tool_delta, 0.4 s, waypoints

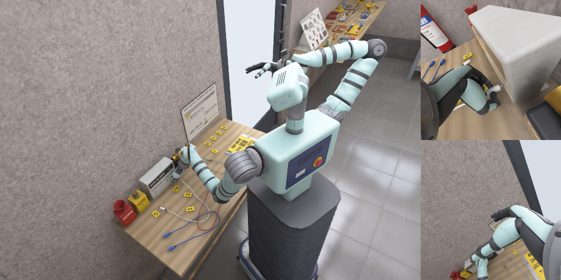R 118 595 1061, -92 23 -32, -29 16 94, 81, tips 13 -10 103, 18 89 104, 3 90 105. L -327 1149 958, -23 92 32, 54 -15 83, 2, tips 14 -28 90, 15 -48 92, 5 -37 55. Base. Camera 1186, -8 67 73, 99 11 0

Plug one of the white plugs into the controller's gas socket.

R500501500500500500500 L501501501500502500498t504481489i504517487m500500499 B500500500
